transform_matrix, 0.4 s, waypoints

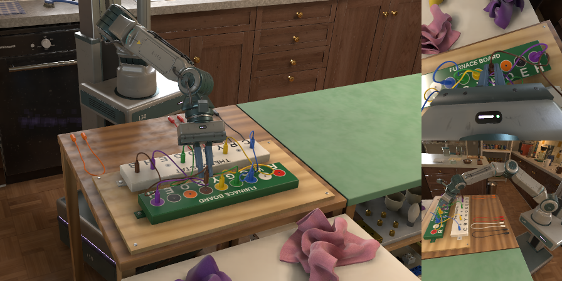R 751 -351 84, 54 -35 -77, -54 -84 0, 11. Base. Camera 1477 -1138 770, -59 65 -49, 72 69 5
matrix: 0.648 -0.539 0.538 0.751 -0.413 -0.842 -0.346 -0.351 0.640 0.002 -0.769 0.084; gripper: 0.011
base: 0.000 0.000 0.000

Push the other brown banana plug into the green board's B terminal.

matrix: 0.648 -0.539 0.538 0.750 -0.413 -0.842 -0.346 -0.351 0.640 0.002 -0.769 0.080; gripper: 0.000
